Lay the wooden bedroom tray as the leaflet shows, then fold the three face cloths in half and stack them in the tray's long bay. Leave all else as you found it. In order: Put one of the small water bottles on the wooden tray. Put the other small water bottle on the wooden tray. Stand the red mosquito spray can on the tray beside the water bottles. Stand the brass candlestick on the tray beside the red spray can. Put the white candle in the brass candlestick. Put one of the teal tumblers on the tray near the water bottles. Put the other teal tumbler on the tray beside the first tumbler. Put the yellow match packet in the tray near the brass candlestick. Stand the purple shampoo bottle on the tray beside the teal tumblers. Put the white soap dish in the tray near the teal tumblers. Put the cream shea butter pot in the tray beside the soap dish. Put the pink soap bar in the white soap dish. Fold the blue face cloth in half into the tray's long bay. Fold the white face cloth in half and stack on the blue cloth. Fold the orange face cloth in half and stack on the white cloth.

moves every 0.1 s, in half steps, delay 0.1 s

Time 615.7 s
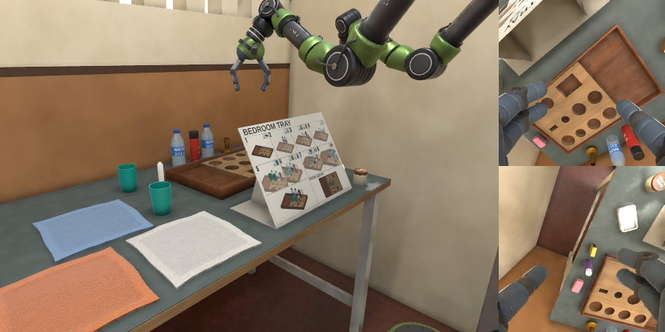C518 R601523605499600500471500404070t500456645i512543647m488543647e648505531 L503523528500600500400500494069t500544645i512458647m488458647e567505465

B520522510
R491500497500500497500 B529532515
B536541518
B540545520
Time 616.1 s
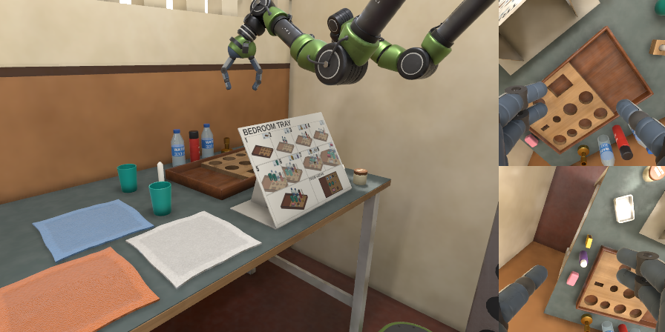C518 R579523604499600500475500403070t500456645i512543647m488543647e628505531 L484522523499600500400499490069t500544645i512458647m488458647e549505463

B540546520
B537541519
B531534516
B523525512
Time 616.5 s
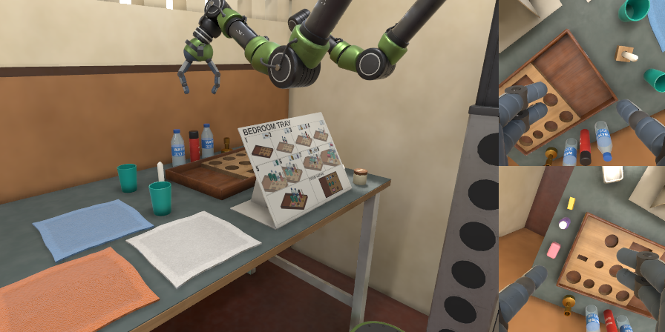C518 R547523601501600500480500402070t500456645i512543647m488543647e600505531 L456524515500600500401500485069t500544645i512458647m488458647e525505458

B512514507
B506504502
B508500500
B518500500
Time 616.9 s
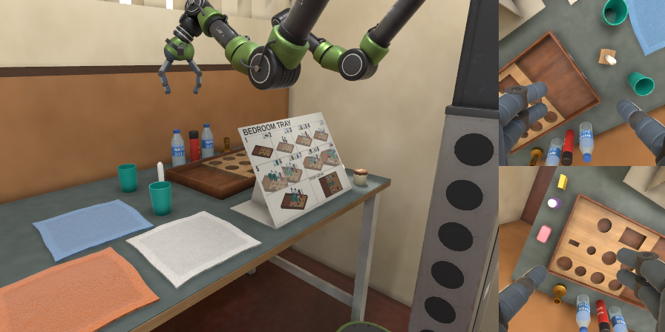C518 R539523599500600500481500402070t500456645i512543647m488543647e594505531 L449523512500600501401500484069t500544645i512458647m488458647e520506458

B528501500
B537501500
B543502500
B547502500
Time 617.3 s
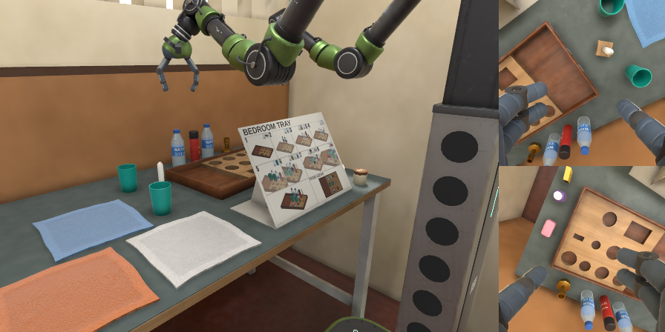C518 R531523608500600500481500402070t500456645i512543647m488543647e583505541 L441523521499600500401500484069t500544645i512458647m488458647e509505468

B548501500
B547501500
B544501500
B538501500
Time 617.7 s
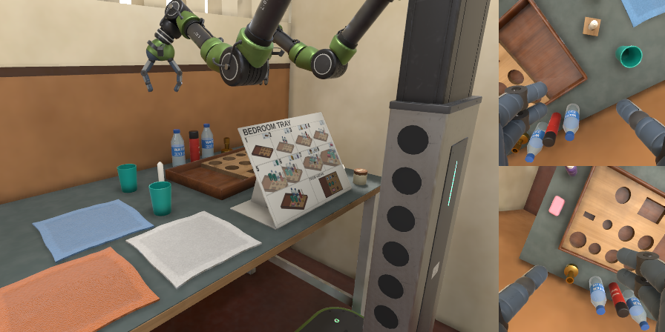C518 R515523622500600500481500402070t500456645i512543647m488543647e569505554 L426523535500600500401500484069t500544645i512458647m488458647e495505481

B531501500
B523501500
B513500500
hold
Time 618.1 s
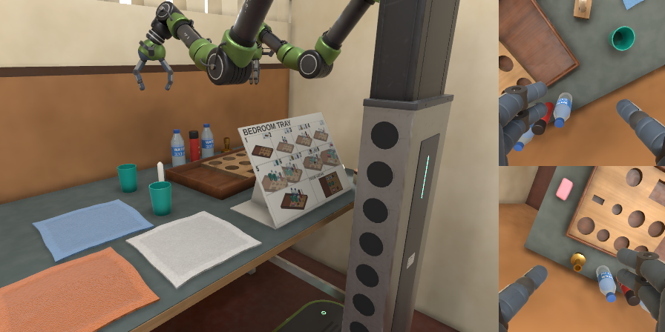C518 R507523631500600500481500402070t500456645i512543647m488543647e562505562 L417523544500600500401500484069t500544645i512458647m488458647e488505488

hold
hold
hold
hold
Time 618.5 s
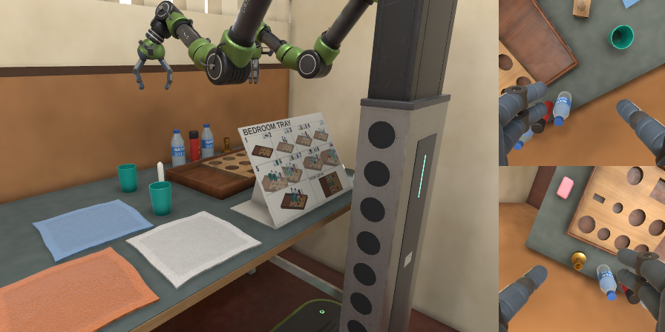C518 R508522630500600500481500402070t500456645i512543647m488543647e562505562 L419522543499600501401500484069t500544645i512458647m488458647e488505488

hold
hold
hold
hold
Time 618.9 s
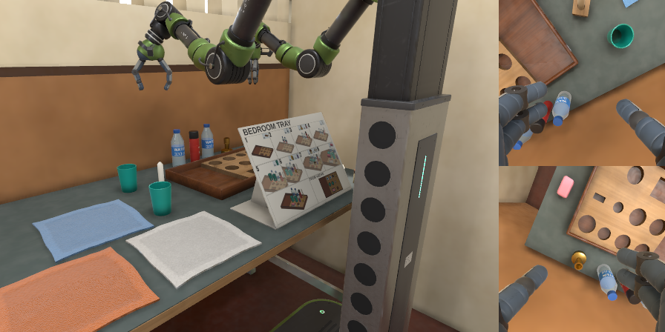C518 R507523631500600500481500402070t500456645i512543647m488543647e562505562 L417523544500600500401500484069t500544645i512458647m488458647e488505489

hold
hold
hold
hold
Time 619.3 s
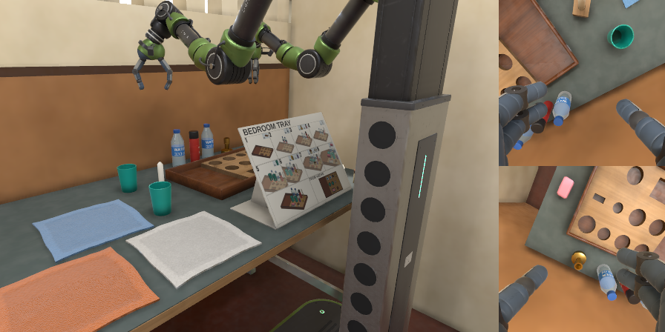C518 R507523631500600500481500402070t500456645i512543647m488543647e562505562 L418523543500600500401500484069t500544645i512458647m488458647e488505488

R480498501500498500500t500505500i500495500m500495500 L495496507500504500500t500495500i500505500m500505500
R459496503 L490492513500508500500
R427492506500496500500t500505500 L484486524500514500500t500495500i500505500m500505500
R403490505500494500500t500505500i500495500m500495500 L476482533499518498500t500495500i500505500m500505500
